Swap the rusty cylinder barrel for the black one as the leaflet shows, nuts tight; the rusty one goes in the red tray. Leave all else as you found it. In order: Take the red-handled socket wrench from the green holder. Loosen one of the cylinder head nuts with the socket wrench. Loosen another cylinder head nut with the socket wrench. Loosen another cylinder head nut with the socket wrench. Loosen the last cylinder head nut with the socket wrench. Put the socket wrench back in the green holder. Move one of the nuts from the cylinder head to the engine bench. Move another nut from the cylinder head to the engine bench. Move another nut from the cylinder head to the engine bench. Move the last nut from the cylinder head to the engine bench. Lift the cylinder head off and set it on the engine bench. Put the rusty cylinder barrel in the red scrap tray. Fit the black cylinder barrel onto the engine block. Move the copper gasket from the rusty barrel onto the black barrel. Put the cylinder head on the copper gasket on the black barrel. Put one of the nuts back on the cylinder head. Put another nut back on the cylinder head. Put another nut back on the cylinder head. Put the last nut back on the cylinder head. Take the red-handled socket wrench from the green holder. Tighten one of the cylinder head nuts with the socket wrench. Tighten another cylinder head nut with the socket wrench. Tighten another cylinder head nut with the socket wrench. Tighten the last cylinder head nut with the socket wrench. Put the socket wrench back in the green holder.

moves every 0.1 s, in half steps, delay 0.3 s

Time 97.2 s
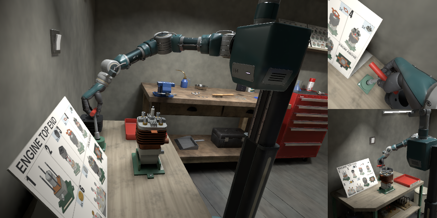C518 R429574447521597490413514453002t516536624i522556625m504551625r487548622l472551609e497489513

hold
R509502497
R511494497
R514488495
R514482495
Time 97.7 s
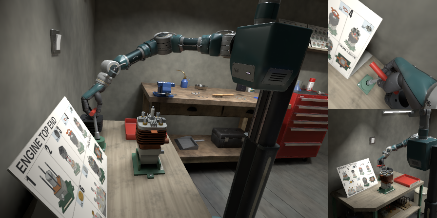C518 R429574447521597490413514453002t515536624i521556625m504551625r487548622l473551609e497490513

hold
R506490497
R503496497
hold
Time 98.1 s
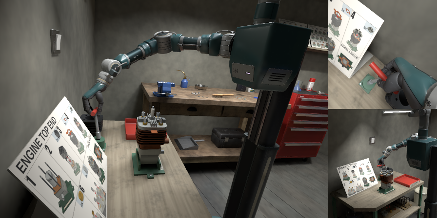C518 R431572446521597490413514453002t515536624i521556625m504551625r487548622l472551609e498487514

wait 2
R500500497
R499504496
R499504496
R500502497
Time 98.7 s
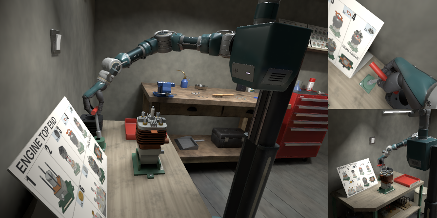C518 R431572446521597490413514453002t515536624i521556625m504551625r487548622l472551609e498487514

R500502500
R499504501
R499506501
R499506501
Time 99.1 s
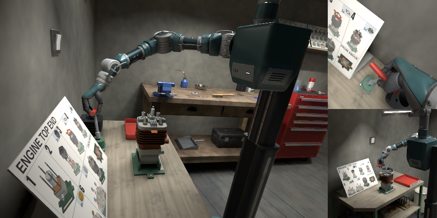C518 R430573446521597490413514453002t515536624i521556625m504551625r487548622l472551609e497488513

R500504500
R499504501
R500504500
R500504500
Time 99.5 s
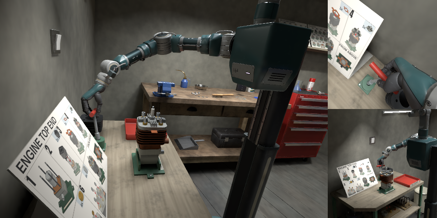C518 R429575446522597490413515453002t515536624i521556625m504551625r487548622l472551609e497490512

hold
R504500499
hold
hold
